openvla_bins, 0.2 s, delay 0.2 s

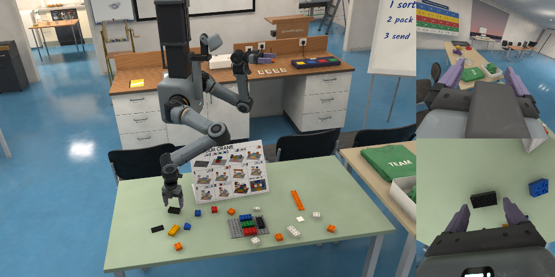R -183 354 1822, 6 87 50, 96 8 -27, 75. L 363 -458 1949, 90 15 -40, -42 45 -79, 94. Base. Camera 2014, -6 -87 -50

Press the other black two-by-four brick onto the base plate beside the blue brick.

128 128 128 128 128 128 205 128 128 128 128 128 128 255 128 128 128
